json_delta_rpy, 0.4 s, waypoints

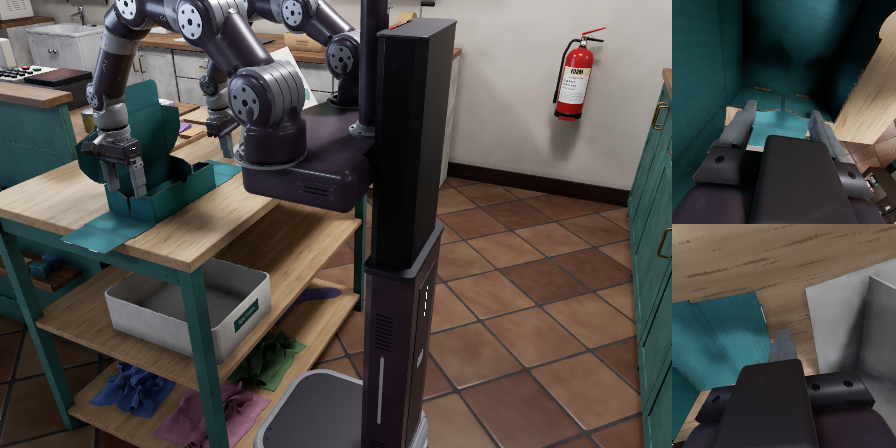R 512 -279 27, -1 -13 -99, -2 -99 13, 0. L 513 125 81, -1 0 -100, -100 2 1, 75. Base. Camera -412 927 602, 37 -79 -49, -91 -42 0

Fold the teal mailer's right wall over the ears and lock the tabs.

{"right": {"position": {"x": 1.3, "y": 5.4, "z": -17.6}, "rotation": {"roll": 2.5, "pitch": -0.7, "yaw": 0.0}}, "left": {"position": {"x": -3.7, "y": 0.9, "z": -12.8}, "rotation": {"roll": -0.2, "pitch": 0.3, "yaw": 0.1}, "grip": 0.81}, "base": {"forward": 0.2, "left": 0.2, "turn_left": 0.0}}
